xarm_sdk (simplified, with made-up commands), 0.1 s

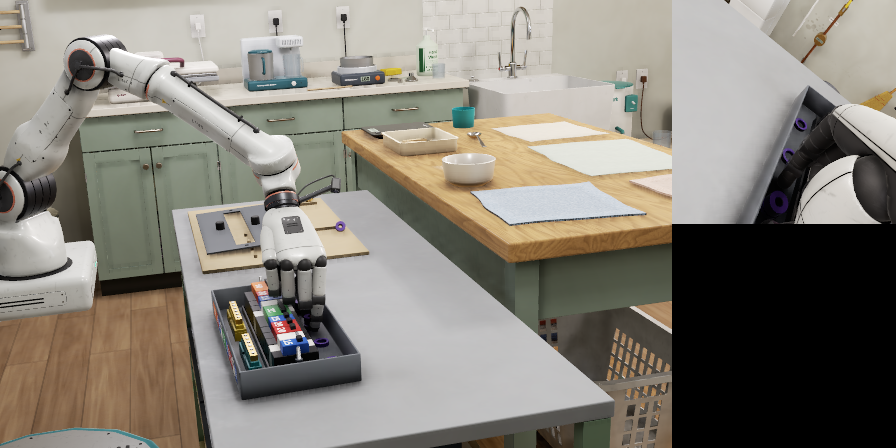R 589 -474 33, 0 0 -100, 3 -100 0, 23, tips 21 36 177, 22 98 179, 9 62 103, -14 56 90, -30 55 82. Base. Camera 339 -1883 605, 20 94 -27, 97 -23 -5
arm.set_servo_cartesian([588.7, -473.6, 32.6, 179.7, -0.2, 1.7])
arm.set_gripper_position(142)
arm.move_thumb(21.1, 35.8, 176.7)
arm.move_index(21.6, 98.0, 178.5)
arm.move_middle(9.0, 61.6, 102.9)
arm.move_ring(-13.6, 55.7, 90.2)
arm.move_little(-30.4, 54.9, 82.3)
base.move(0.0, 0.0, 0.0)

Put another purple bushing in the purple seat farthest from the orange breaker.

arm.set_servo_cartesian([588.6, -473.6, 32.7, 179.7, -0.2, 1.7])
arm.set_gripper_position(141)
arm.move_thumb(21.3, 35.5, 176.8)
arm.move_index(21.1, 97.2, 178.4)
arm.move_middle(9.0, 61.7, 105.7)
arm.move_ring(-13.6, 56.9, 92.8)
arm.move_little(-30.2, 55.4, 84.1)
